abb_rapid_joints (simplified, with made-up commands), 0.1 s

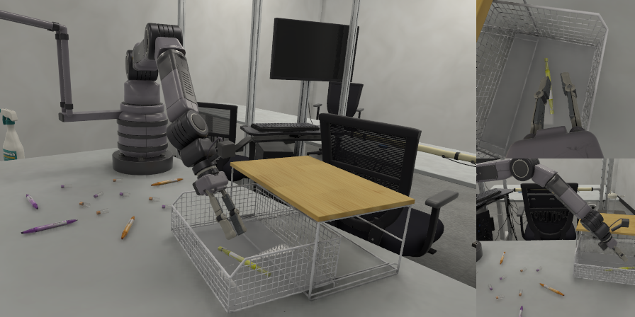R joints 19 75 57 57 20 99, 682 -170 841, 64 8 -76, 21 -98 7, 18. Camera 1119 -559 1128, -72 64 -26, 65 75 6
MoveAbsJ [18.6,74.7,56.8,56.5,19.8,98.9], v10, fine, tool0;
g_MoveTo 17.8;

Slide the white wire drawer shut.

MoveAbsJ [24.6,74.0,54.1,59.6,31.2,88.8], v300, fine, tool0;
g_MoveTo 0.0;
